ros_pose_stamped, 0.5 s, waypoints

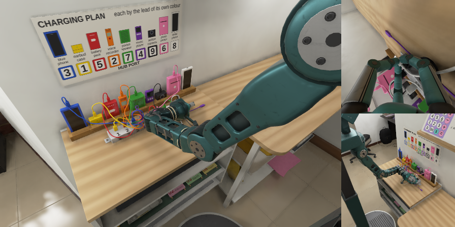R 521 -156 37, 47 -75 -48, 52 67 -54, 4, tips 0 -5 149, 11 6 152, -11 7 152. Base. Camera 10 283 592, 61 -42 -67, -55 -83 1
pose: {position: {x: 0.5215, y: -0.1561, z: 0.0366}, orientation: {x: 0.152, y: 0.846, z: -0.379, w: 0.344}}
gripper: {position: 0.0041}
thumb: {thumb_x: 0.0000, thumb_y: -0.0053, thumb_z: 0.1487}
index: {index_x: 0.0110, index_y: 0.0064, index_z: 0.1518}
middle: {middle_x: -0.0113, middle_y: 0.0065, middle_z: 0.1519}
base: {forward: 0.0000, left: 0.0000, turn_left: 0.000}

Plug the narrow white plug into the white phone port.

pose: {position: {x: 0.5186, y: -0.1567, z: 0.0396}, orientation: {x: 0.151, y: 0.847, z: -0.378, w: 0.343}}
gripper: {position: 0.0128}
thumb: {thumb_x: 0.0000, thumb_y: 0.0094, thumb_z: 0.1392}
index: {index_x: -0.0152, index_y: -0.0092, index_z: 0.1322}
middle: {middle_x: 0.0149, middle_y: -0.0090, middle_z: 0.1322}
